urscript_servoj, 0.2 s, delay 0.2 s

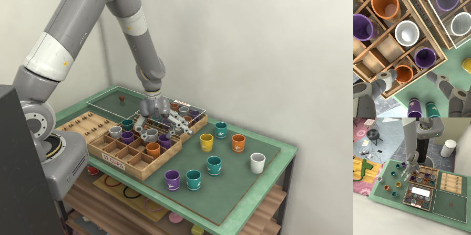R joints 43 35 19 121 -34 31 53, 464 -204 116, 0 -1 -100, 41 -91 1, 64, tips 0 -45 176, 30 125 157, 0 42 178, -30 125 157. Torso joints 847. Base. Camera -530 -535 835, 83 21 -52, 22 -98 -5
servoj([0.7566, 0.6195, 0.3349, 2.1119, -0.5863, 0.5474, 0.9327])
rq_move(148)
set_thumb([0.000, -0.045, 0.176])
set_index([0.030, 0.125, 0.157])
set_middle([0.000, 0.042, 0.178])
set_ring([-0.030, 0.125, 0.157])
set_torso([0.847])
set_base([0.000, 0.000, 0.0000])

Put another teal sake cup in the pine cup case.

servoj([0.9978, 0.6813, 0.3372, 1.9804, -0.5836, 0.6284, 0.6318])
rq_move(146)
set_middle([0.000, 0.043, 0.179])
set_base([0.000, 0.000, 0.0001])
